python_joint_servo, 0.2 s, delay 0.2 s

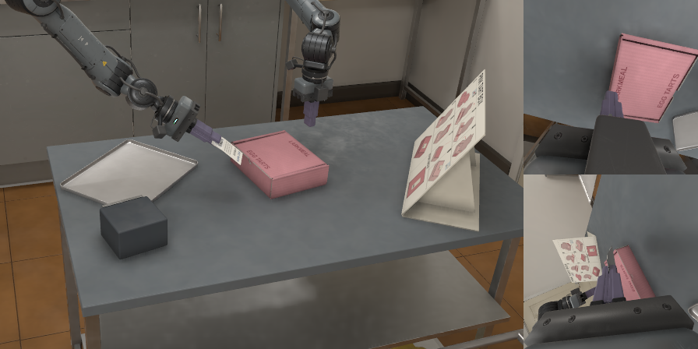R joints -11 48 -66 92 36 1 -53, 304 -220 165, 79 36 -50, -45 -21 -87, 0. L joints 21 4 -37 61 -49 -69 49, 436 55 142, 0 0 -100, -52 -85 0, 0. Torso joints 739. Base. Camera 1102 -1575 1006, -38 77 -51, 88 47 6
right.servo_j([-0.192, 0.840, -1.150, 1.602, 0.630, 0.016, -0.920])
right.gripper.move(0.000)
left.servo_j([0.370, 0.074, -0.638, 1.060, -0.850, -1.204, 0.858])
left.gripper.move(0.000)
torso.move(0.739)
base.move(0.000, 0.000, 0.000)

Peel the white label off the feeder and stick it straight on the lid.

right.servo_j([0.024, 0.794, -1.218, 1.560, 0.321, 0.063, -0.998])
left.servo_j([0.371, 0.073, -0.637, 1.060, -0.850, -1.204, 0.857])
